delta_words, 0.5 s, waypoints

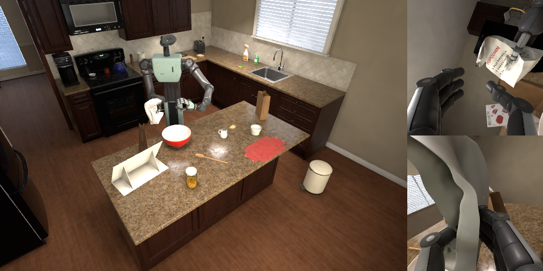R -454 1094 1860, -6 -1 -100, -97 23 5, 2, tips 0 -22 143, 23 -4 145, 0 -3 146, -23 -3 145. L -230 1010 1858, -92 -30 -26, -34 94 10, 40, tips 0 29 145, 23 -28 146, 0 -28 147, -23 -28 146. Base. Camera 2303, 0 59 81, 100 0 0

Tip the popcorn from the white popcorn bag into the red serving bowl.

R right 19 down 9 near 5 tipaway 1 cw 1 tipright 1 close 2t500510496i500496498m500494497r500495498 L left 8 down 10 near 4 tipnear 5 cw 1 tipright 4 open 1t500500500i500501500m500500500r500500500 B500500501
